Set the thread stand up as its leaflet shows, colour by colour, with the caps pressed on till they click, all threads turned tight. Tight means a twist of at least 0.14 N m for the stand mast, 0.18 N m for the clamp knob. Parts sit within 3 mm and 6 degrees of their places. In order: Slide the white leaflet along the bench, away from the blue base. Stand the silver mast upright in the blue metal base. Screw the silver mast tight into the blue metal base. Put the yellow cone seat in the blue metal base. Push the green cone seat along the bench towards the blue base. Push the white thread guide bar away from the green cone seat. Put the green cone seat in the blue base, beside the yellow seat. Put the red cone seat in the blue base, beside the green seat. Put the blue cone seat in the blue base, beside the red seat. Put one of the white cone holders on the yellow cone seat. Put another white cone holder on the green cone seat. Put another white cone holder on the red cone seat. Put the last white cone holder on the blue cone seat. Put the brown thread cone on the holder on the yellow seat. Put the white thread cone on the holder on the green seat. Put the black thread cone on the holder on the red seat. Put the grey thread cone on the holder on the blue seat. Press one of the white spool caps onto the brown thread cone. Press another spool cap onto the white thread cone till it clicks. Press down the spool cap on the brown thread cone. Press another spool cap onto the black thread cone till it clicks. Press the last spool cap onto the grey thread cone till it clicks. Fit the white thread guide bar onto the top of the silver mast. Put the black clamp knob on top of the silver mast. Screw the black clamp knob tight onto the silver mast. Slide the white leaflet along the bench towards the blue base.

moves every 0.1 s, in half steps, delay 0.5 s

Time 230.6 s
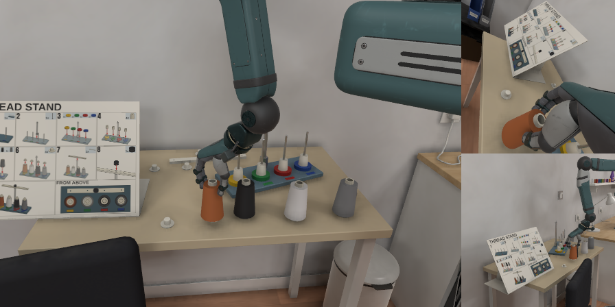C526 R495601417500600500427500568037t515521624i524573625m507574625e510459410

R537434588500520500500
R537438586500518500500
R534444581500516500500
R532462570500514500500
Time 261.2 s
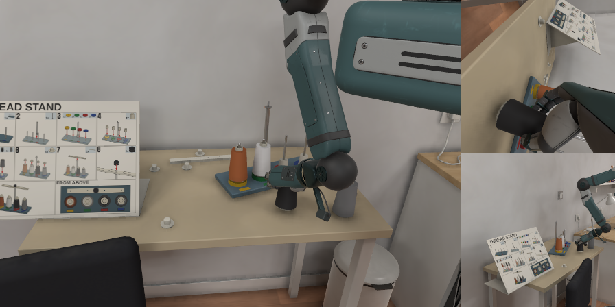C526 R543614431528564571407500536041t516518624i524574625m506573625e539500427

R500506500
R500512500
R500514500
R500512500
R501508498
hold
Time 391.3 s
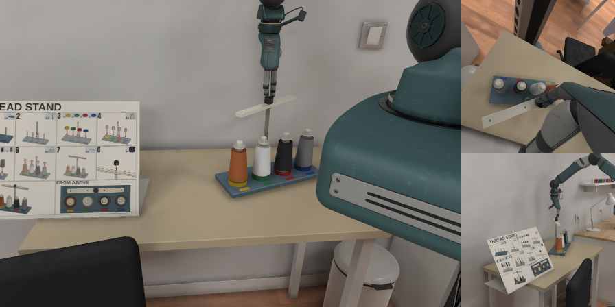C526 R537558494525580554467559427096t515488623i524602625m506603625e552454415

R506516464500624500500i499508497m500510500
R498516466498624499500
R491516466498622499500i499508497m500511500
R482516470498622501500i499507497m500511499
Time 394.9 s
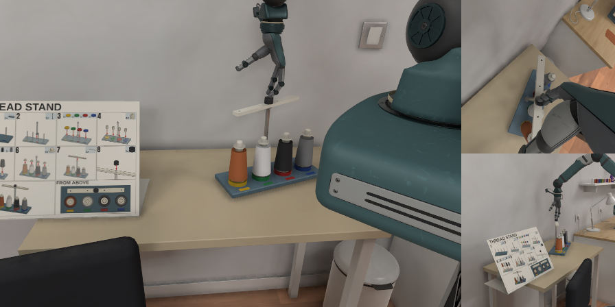C526 R522557481442580483577560523096t515488623i524606624m507610625e553448410

R533500493500384500500m500499500
R535500500500384500500m500498501
R536502506500384500500m500497501
R533500514500384500500
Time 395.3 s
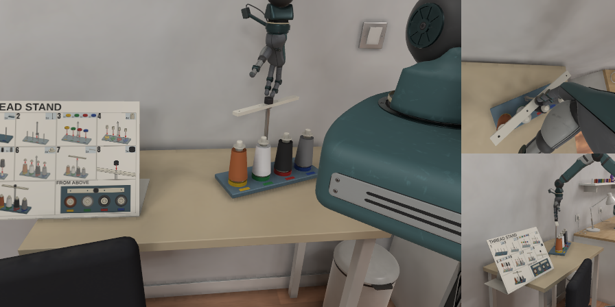C526 R528557474473580446536560571096t515488623i524606624m507609625e555447410

R529500521500382500500
R524500526500380500500
R518500530500382500500
R511500534500380500500
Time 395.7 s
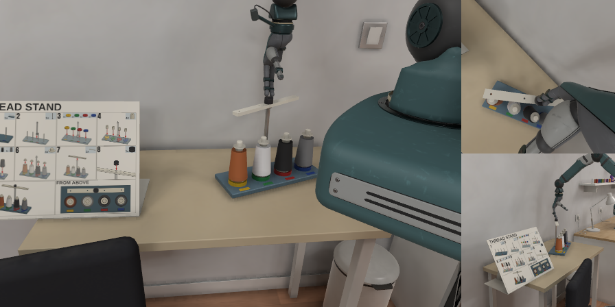C526 R537558473521580444473560575096t515488623i524606624m507608625e556449411

R504500535500380500500
R496502534500378500500
R490500535500378500500
R482500532500378500500
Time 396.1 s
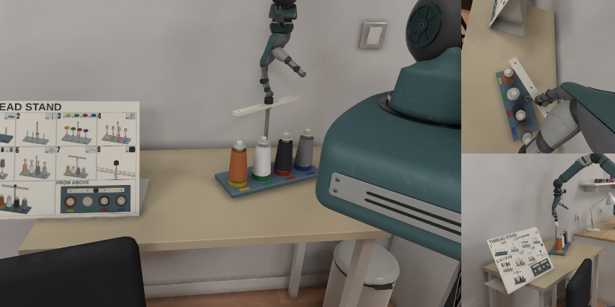C526 R543557480556580478426560530096t515488623i524606624m507606625e555451414

R475500528500378500500
R469500520500376500500
R466500515500380500500
R471500508500400500500
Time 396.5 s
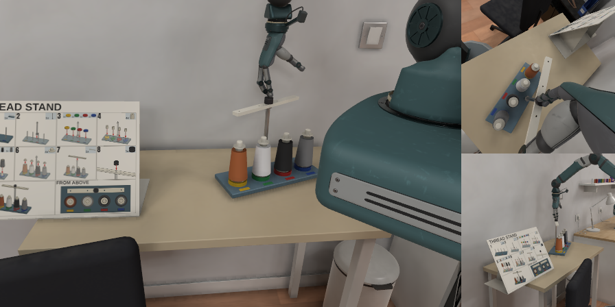C526 R543558489554580527429560464096t515488623i524606624m507606625e554453415

R478500504500424500500
R487500500500458500500
hold
hold
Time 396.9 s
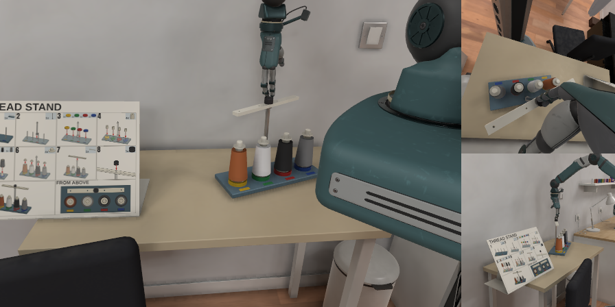C526 R536558495514580558481560422096t515488623i524606624m507606625e552453415

hold
R499510502
R501518502500504500500
R508518502500524500500
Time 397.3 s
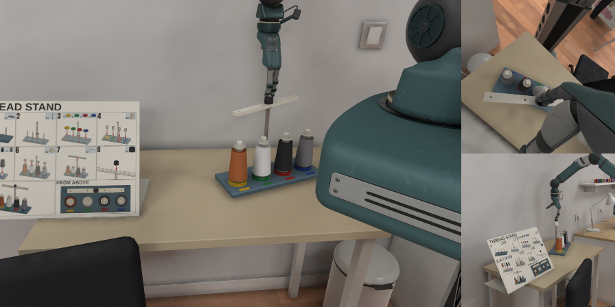C526 R532558495493580560509560420096t515488623i524606624m507606625e552453414

R516516503502552501500
R525516499502586501500m500504500
R531516494502610501500
R533514487502622501500i500503499m500505500
R530514482504624501500m500506500
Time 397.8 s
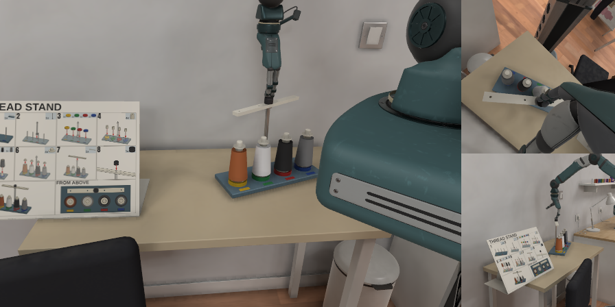C526 R532558495495580559507560420096t515488623i524605625m507604625e551454415

R526514474504624501500i500504499m500507500
R519516470502624501500m499507500
R512516468500624500500m499508500
R506516466500624500500i500505498
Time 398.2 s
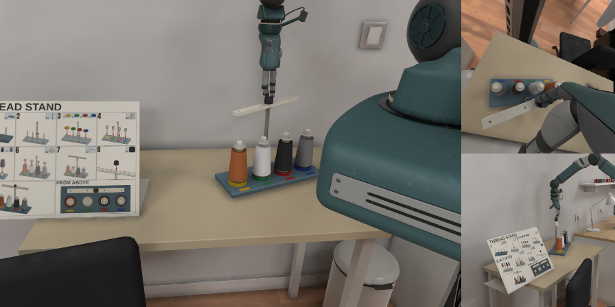C526 R538558493531580551460559430096t515488623i524604625m507603625e552455416

R498516466500624500500m499509500
R491514466498624499500i499506498m499510499
R484514470498622499500m498510499
R478514475498620501500i499506498m498511499
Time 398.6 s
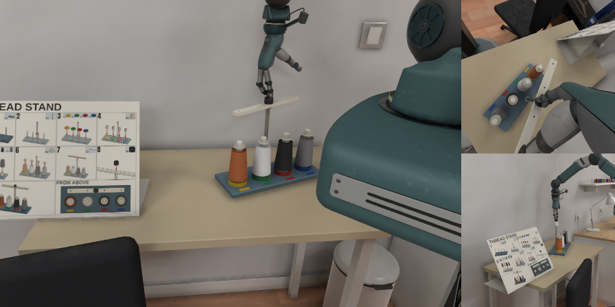C526 R543558486559580511421560486096t515488623i524604625m507603625e554453415

R472516481496620501500m498511499
R469514487494620500500m498512499
R466514494494620500500
R466514501494618500500m499513498
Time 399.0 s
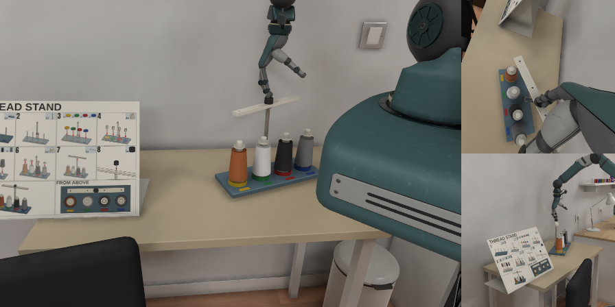C526 R541558477547580463437559551096t515488623i524605625m507604625e555450413

R469514506494618500500i501502499
R469516512494618500500m500514497
R472516517494618500500i501499501m500514498
R475516522496616501500m501514498
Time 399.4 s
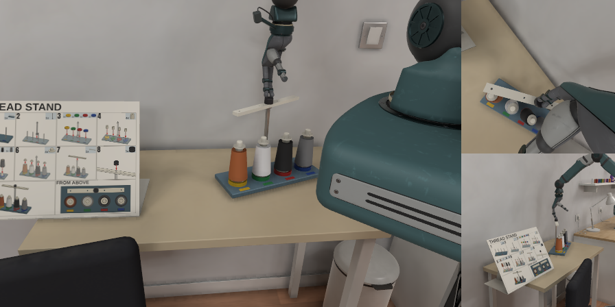C526 R533559474504581442494558581096t515488623i523608624m506604626e555448411

R481516528496616501500i500499500m501514498
R487516531496618501500
R494518534496618499500m502514498
R500518535498618499500
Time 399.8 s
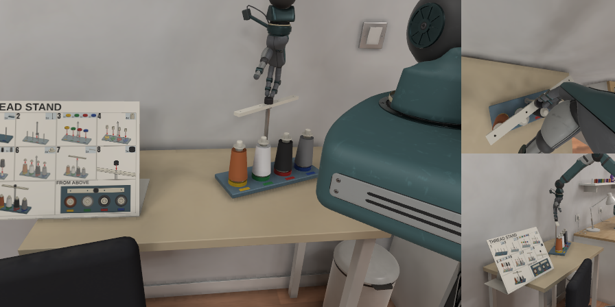C526 R526558477458580457554559560096t515488623i523607624m505604625e554448410

R507518533500618500500m502513498
R512518531502616501500
R514520525504600501500
R511518520504576501500m501510499
